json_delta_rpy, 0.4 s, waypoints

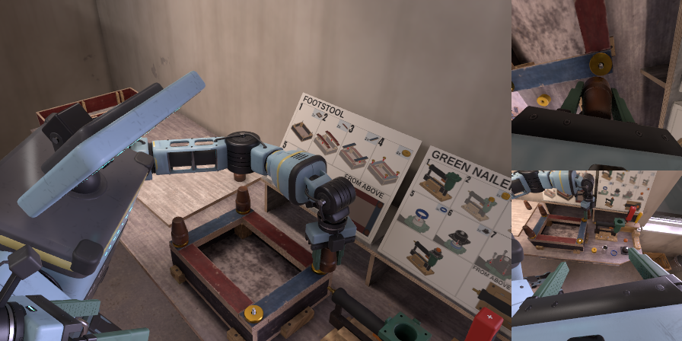R 293 -303 464, 59 59 -56, 80 -53 28, 110. L 620 133 161, 0 1 -100, 94 35 1, 47. Base. Camera 513 -632 923, -8 84 -54, 100 9 -1

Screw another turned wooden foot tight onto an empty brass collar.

{"right": {"position": {"x": -0.1, "y": -0.1, "z": 0.0}}, "left": {"position": {"x": -5.7, "y": 18.0, "z": -5.0}, "grip": 0.33}}
